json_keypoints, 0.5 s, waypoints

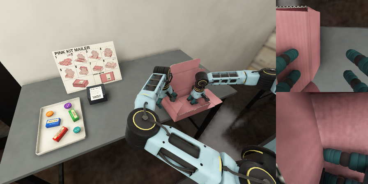R 516 -111 -8, -1 -17 -99, -1 99 -17, 0, tips 19 -5 107, 19 8 106, -19 5 106, -19 -8 107. L 512 158 122, 0 -24 -97, 0 97 -24, 69, tips 18 43 129, 19 -43 129, -19 -42 129, -19 43 129. Base. Camera 105 499 701, 65 -27 -70, -39 -92 0
{"right": {"points": [516.5, -90.3, 110.7, 515.8, -120.6, -5.9, 515.7, -100.9, -9.3], "thumb": [18.5, -5.4, 106.7], "index": [18.6, 7.8, 105.7], "middle": [-18.6, 5.2, 105.8], "ring": [-18.6, -8.4, 106.9]}, "left": {"points": [511.8, 187.3, 238.4, 511.6, 201.6, 111.2, 511.7, 115.2, 132.6], "thumb": [18.5, 42.7, 128.9], "index": [18.6, -42.5, 129.2], "middle": [-18.6, -42.4, 128.9], "ring": [-18.6, 42.7, 129.1]}, "base": [0.0, 0.0, 0.000]}

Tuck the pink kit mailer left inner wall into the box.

{"right": {"points": [513.3, -92.8, 99.6, 513.1, -123.4, -16.9, 513.0, -103.7, -20.3], "thumb": [18.6, -0.7, 105.1], "index": [18.6, -0.7, 102.3], "middle": [-18.6, -0.7, 102.5], "ring": [-18.6, 0.2, 102.8]}, "left": {"points": [512.4, 122.6, 212.1, 512.1, 156.1, 88.3, 512.1, 65.9, 97.0], "thumb": [18.5, 42.8, 128.9], "index": [18.6, -44.6, 129.3], "middle": [-18.6, -44.0, 128.8], "ring": [-18.6, 43.0, 129.1]}, "base": [0.1, 0.0, 0.000]}
